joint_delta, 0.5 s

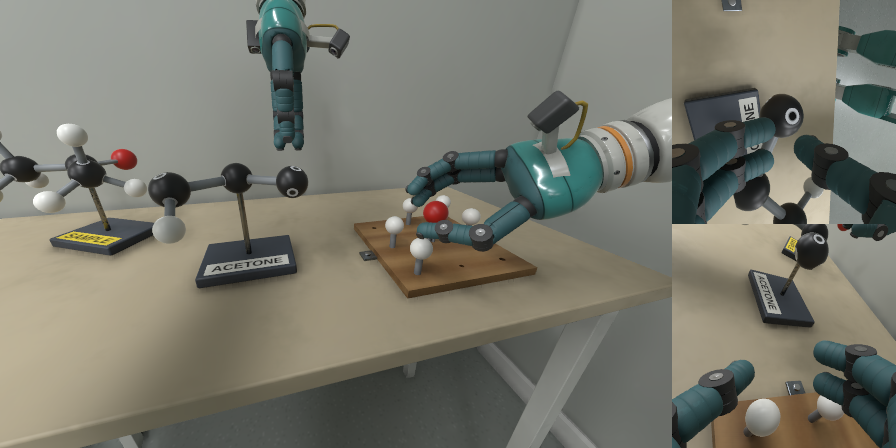R joints 62 74 -62 110 140 -25 -13, 478 -92 926, 22 89 -40, 88 0 47, 38, tips 0 -28 145, 12 27 146, -12 27 146. L joints 111 34 -82 52 -61 105 -126, 527 75 1006, -39 -6 -92, -90 -16 39, 12, tips 0 15 145, 12 -14 146, -12 -14 146. Torso joints 452. Base. Head 2 24. Camera 198 3 1030, 91 3 -40, 4 -100 0

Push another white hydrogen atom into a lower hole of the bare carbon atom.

R360401663309549238619499t500500500i500499500m500501500 L497500500500501499499501t500500500i500499500m500500500 B500500500
